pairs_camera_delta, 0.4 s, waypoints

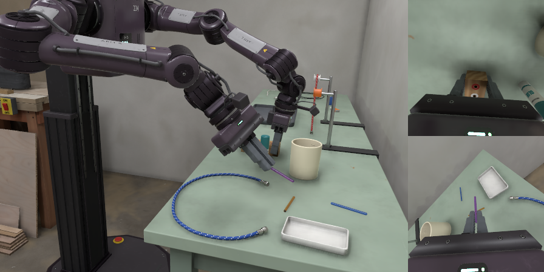R 136 59 751, 66 75 7, -63 61 -48, 5. L 230 37 1117, -16 93 35, -33 28 -90, 45. Base. Camera 391, 2 -95 -30

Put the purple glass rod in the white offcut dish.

R: position x=+40 y=+58 z=-64 rotation rx=-21.7 ry=-14.0 rz=-1.7 grip=-1 | L: position x=+0 y=+0 z=+0 rotation rx=+0.0 ry=+0.0 rz=+0.1 grip=-10 | base forward=+0 left=+0 turn_left=+0.0
